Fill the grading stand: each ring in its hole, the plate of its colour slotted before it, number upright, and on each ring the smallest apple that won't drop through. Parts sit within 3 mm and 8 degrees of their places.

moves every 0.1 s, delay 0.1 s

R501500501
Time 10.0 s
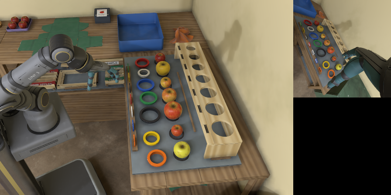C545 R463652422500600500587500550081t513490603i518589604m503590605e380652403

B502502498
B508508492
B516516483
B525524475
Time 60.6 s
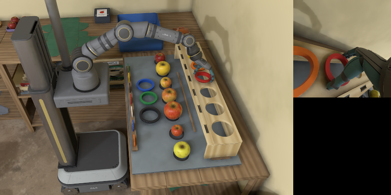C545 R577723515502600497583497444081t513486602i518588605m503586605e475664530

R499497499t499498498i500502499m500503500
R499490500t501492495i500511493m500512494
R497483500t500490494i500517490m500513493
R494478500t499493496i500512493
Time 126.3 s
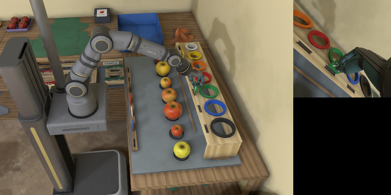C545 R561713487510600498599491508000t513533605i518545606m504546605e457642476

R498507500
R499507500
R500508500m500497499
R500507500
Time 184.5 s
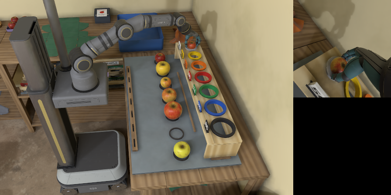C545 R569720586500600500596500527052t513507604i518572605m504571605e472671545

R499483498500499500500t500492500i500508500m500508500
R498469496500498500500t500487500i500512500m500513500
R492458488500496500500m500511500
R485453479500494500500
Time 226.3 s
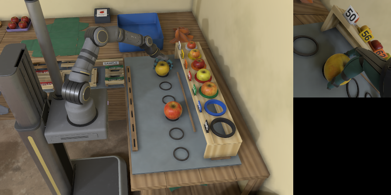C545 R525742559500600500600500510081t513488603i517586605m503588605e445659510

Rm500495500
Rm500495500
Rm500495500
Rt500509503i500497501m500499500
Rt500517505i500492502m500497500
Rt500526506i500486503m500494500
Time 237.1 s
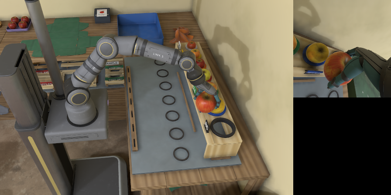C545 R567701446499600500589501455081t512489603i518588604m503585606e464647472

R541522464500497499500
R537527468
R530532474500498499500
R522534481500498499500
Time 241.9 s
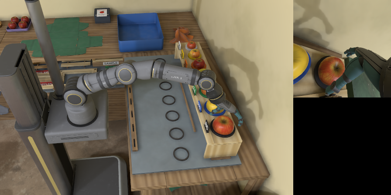C545 R584711432500600500591500458081t513479598i518599598m503600599e483668458

hold
hold
hold
R500510500t500505502i500495503m500496503
R500520500
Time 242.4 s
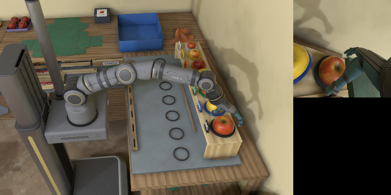C545 R584712432500600500591500458081t513479598i518599598m504600599e483669458

R500527500501500501500m500496503
R500526500i500496503m500495503
R500518499i500496503m500495503
R500510499500500500500t500501501i500495503m500495503
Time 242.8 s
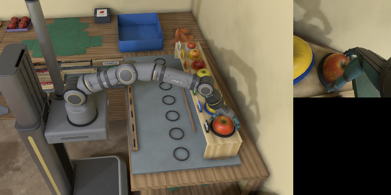C545 R584719432499600501591501458081t513484600i518594602m504595603e483669459

Rt500502501i500493503m500495502
Rt500503502i500497501m500495501
Rt500505503m500495501
Rm500495500
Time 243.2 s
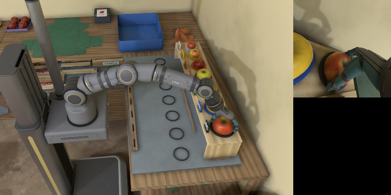C545 R585721432500600500591500458081t513486601i518591604m504589605e484670459

Rt500505502m500499500
Rt500511503i499493503m500496501
Rt500521504i499486504m500492501
R499500500t501530503i499480504m500487501
Rt501527503m500486501
Ri499481504
Ri499483503m500485501
Rt500526503
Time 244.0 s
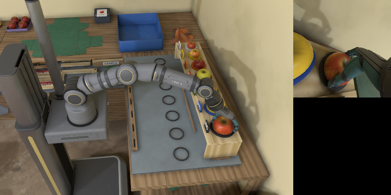C545 R585721432500600500591500458081t513491603i518588605m503589605e484670459

hold
R499499500
R499497499
R499495499499501500500
R499493499499500499500
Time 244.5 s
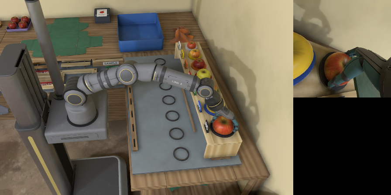C545 R585721432500600500591501458081t513491603i518587605m503589605e484670459

R499492500499495499500
R499493500500489499500
R499494500500484500500
R499496499500483500500
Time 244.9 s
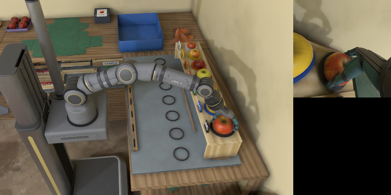C545 R584719432500600500592500461081t513491603i518586605m503589605e483669458

R499500500500487500500
R499502499
R499503499
hold
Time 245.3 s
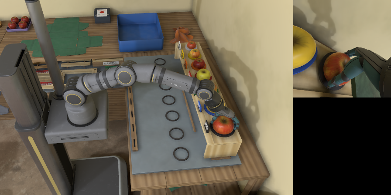C545 R584719432500600500597500475081t513491603i518586605m503589605e482668455

R499501500
Rt499526502m501492500
hold
hold
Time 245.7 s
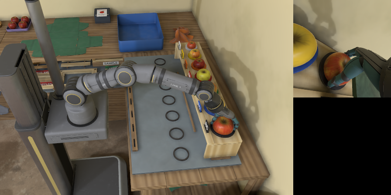C545 R584720432500600500597500476081t513491603i518587605m503586606e482668455

hold
Rt499513502i499491502m500496500
R499499499t500499500i500499500m500499500
Rt500498500i500501500m500501500
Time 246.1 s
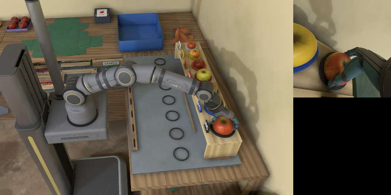C545 R584720432500600500597500476081t513492603i518587605m503587605e482668455

Rt500498500
Rt500499500i500501500m500502500
Rt500499500i499500500m500502500
R500499500t500494497i499505497m500509496
R500496500t500488493i499511492m500513493
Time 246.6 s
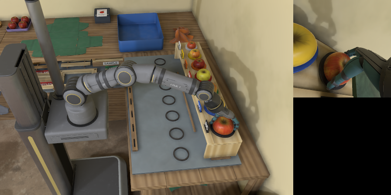C545 R584720432500600500597500476081t513487602i519592603m503590605e482668455

R499485500t499489493i499512490m500510494
R497471499t499494496i500508493
R488458498t499500499i500502498
R478450497t498501500i500498502
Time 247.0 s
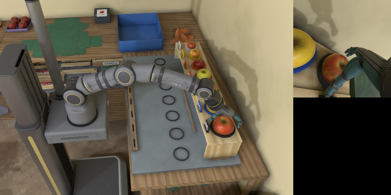C545 R584715432500600500597500476081t512477597i518603595m503601599e482667455

R472450497t501501500
R473456498
R481470499
hold
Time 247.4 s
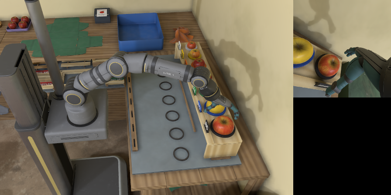C545 R576701431500600500597499476081t512478597i518600597m503601599e476657456

R496493499
hold
hold
hold
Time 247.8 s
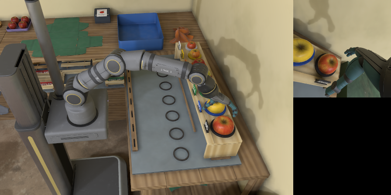C545 R575698431500600500597500476081t513478597i518600597m503601599e473654456

R509508501t500501500i500501499
R517517502t500504502i500499501m501498501
R526528503t500501501i500500501m501499501
R528533503501499500500t500503502i500498501m500498501
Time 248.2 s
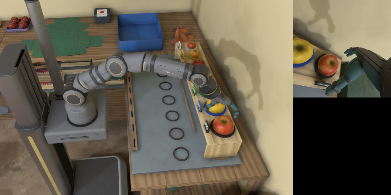C545 R577701431500600500597500476081t513480598i518600597m503600599e475657456

R522532502t500499500i500500501m500501500
R514527501m500500499
R507517500
Rt500499499i500499500
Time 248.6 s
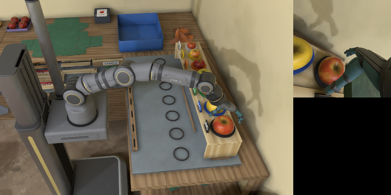C545 R584710432500600500597500477081t513480598i518600598m504600599e482667454

hold
R500501500
hold
hold
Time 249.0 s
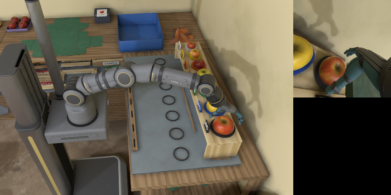C545 R584712432500600501597500477081t513479597i518599598m504600599e482668454

hold
R499510499499500500500t500502501i500497502m500499501
R499520499499501500500t500505503i500494504m500497503
R499526499
R500525499i500493504m500496503
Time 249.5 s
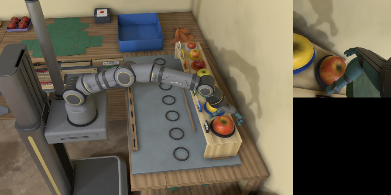C545 R584714432500600500597500477081t513481598i517597600m504599600e482667454

R500518500i500492503m500495503
R500510500i500493503m500495503
Rt500497498i500499501m500495503
Rt500496498i500501500m500494502
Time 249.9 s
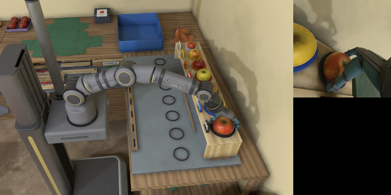C545 R584720431500600500597500476081t513484600i517589604m504594603e482668455

Rm500494501
Rt500498499m500494500
Rm500495500
Rt500503501i500496501m500499500
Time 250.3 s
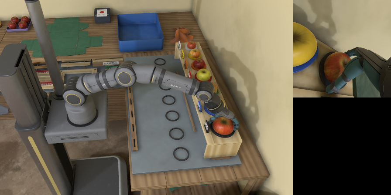C545 R584721431500600500597500476081t513481599i518592603m504587605e482668455

Rt500511504i500491503m500496501
Rt500521506i500485504m500493501
Rt500526505i500481504m500490501
Rt500522504i499482504m500490501
Rt500524503i499480503m500488500
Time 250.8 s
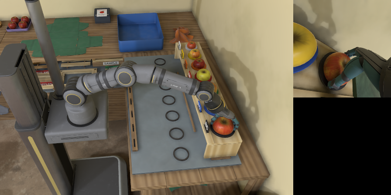C545 R584720431500600500597500476081t513491603i518587605m504585605e482668455

Rm500488500
hold
R497500500
R497499500500499500500
R497496500
R497495500501500500500
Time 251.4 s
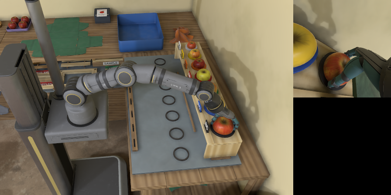C545 R584720432500600500597500476081t513491603i518586605m503585605e482668455

R498494499501505500500
R498494499500511500500
R498495500500516500500
R499497500500517500500
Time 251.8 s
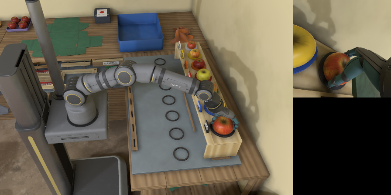C545 R584719431500600500596500473081t513492603i518586605m503585605e482667455

R499499500500513500500
R500502499
R499503500
hold
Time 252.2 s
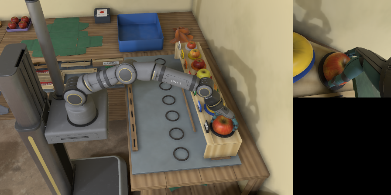C545 R584719432500600500591500459081t513492603i518586605m503585605e483668459

R499502499500501500500
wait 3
R499502499t500516503i499485503m500490501
R499503499t500506501i499495501m500497500
Rt500499500i500501500m500501500
Ri500501500m500501500
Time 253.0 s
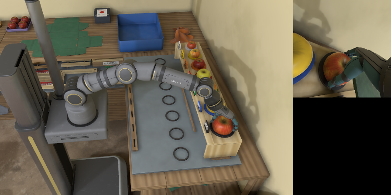C545 R584720432500600500591500458081t512491603i519587605m503586605e483668459

Rt500499500i500501500m500501500
Rt500499500i500499500m500502500
R499500500t500496499i499502499m500505499
R499497500t500490495i499508495m500511495
R499486500t500487492i498514490m500512493
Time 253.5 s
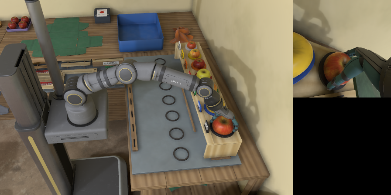C545 R584720431500600500591500458081t512487602i519592603m504590605e483668459

R497472499t499491494i498514488m500508495
R488457498t499497497i499506494e490481504
R478450497t499501500i500499500
R472450497t501502501i501496504
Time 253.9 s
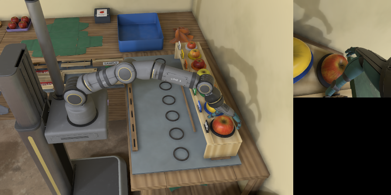C545 R583714431500600500591500458081t511476596i517604594m503600599e482667459

R473456498
R481469498
hold
hold
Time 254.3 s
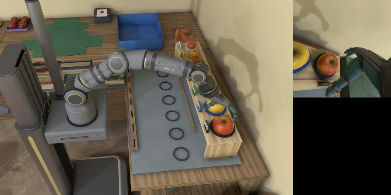C545 R575700431500600500591500458081t512478597i518601597m503600599e475656461

hold
hold
R509508500t501500500i500499500
R518517501
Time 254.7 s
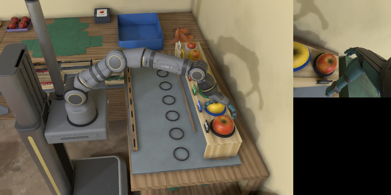C545 R574698431500600500591500458081t512478597i518600598m503600599e474655461

R526527502
R528532503
R522531502500500500500
R515527501
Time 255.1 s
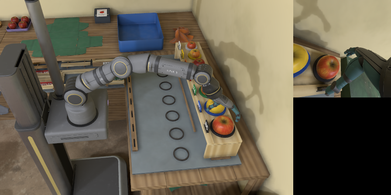C545 R581704431500600500591500458081t513479598i518599598m503600599e480663459

R507518501
hold
hold
hold
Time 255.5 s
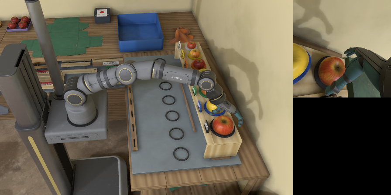C545 R584711432500600500591500458081t513479597i518599598m503600599e483669458

hold
R500510499t500502501i500499501m500497502
R500520499t500505502i500497502m500495503
R500527500m500495503
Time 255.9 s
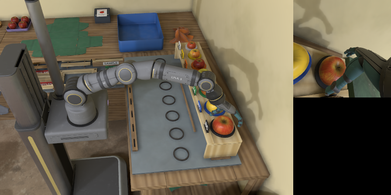C545 R584713432500600500591500458081t513479598i518599598m503599600e483669458

R499526500t500504502i500496503m500495503
R499518500i500497502m500495503
Ri500496503m500495503
Rt500501501i500495503m500495502
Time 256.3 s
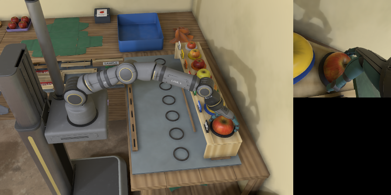C545 R584720432500600500591500458081t513484600i518595601m503593604e483669459

Rt500502501i500495503m500495501
Rt500503502i500493503m500495501
Rt500505502i500498500m500501500
Rt500504502m500502500
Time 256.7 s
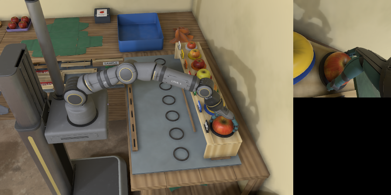C545 R584721432500600500591500458081t513486602i518591603m504588605e483669460

Rt500505502
Rt500501500i499497501m500499500
Rt500509502i499491503m500495501
Rt500520503i499484504m500491501
Rt500528503i499479505m500489501
hold
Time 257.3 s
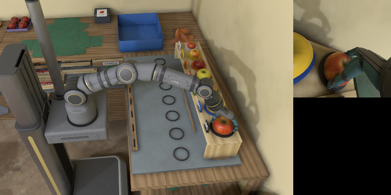C545 R584720432500600500591500458081t513490603i519589604m504587605e483669460

Rm500493501
hold
R498500500t501527502
R497499500500501501500
R497497500
R498495499500500500500
R498494499500495500500
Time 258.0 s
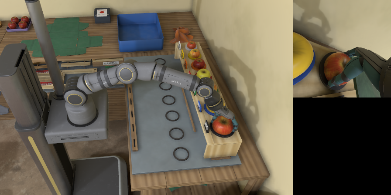C545 R584720432500600500591500458081t513492604i519588605m503586606e483669460

R498494499500489500500
R498495500500485500500
R499497500500483500500
R499500500500487500500
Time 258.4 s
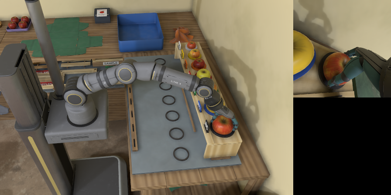C545 R584719432500600500594500465081t514492604i519588605m503586606e483668458

R499502500
R499503500
Rt498525502m500491500
hold
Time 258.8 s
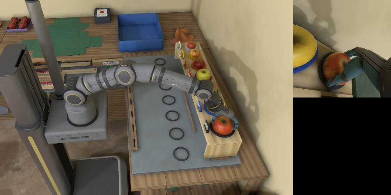C545 R584719432500600500597500475081t515492604i518589604m503586606e482668456

hold
R498503499t499513502i500491502m500496500
Rt500501500i501500500m500500501
Rt500499500i500501500m500501500
Rt500498500i500501500m500502500
Rt499498500m500502499
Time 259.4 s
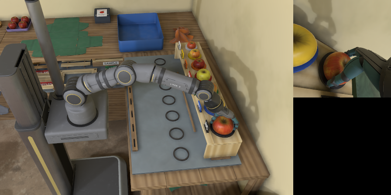C545 R584720432500600500597500476081t515491603i519592603m503588606e482668456

R499497500t500498499i500500499m500502499
R499486500t499493496i499506495m500509494
R497472500t501486492i499510491m500512492
R488457498t497489494i499511490m500509494
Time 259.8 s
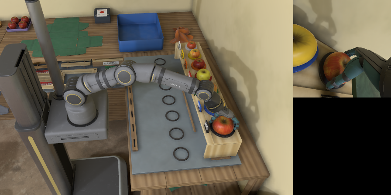C545 R584718432499600500597501476081t514486601i518595601m503594603e482667456

R478451497t499495497i500505496m500504498
R473450497t498500500i500499502
R473456498
R481469498
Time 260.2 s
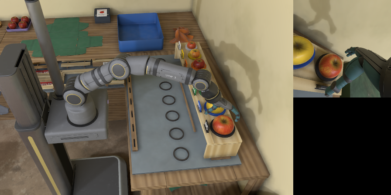C545 R578704431500600500597500476081t513478597i518602596m503600599e477660456

hold
hold
hold
hold
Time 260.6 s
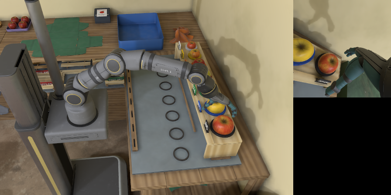C545 R574698431500600500597500476081t513478597i517600598m503600599e473654457

hold
hold
hold
hold
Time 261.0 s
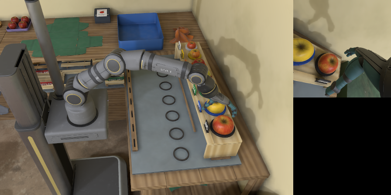C545 R574698431500600500597500476081t513478597i517600598m503600599e473654457

hold
hold
hold
hold
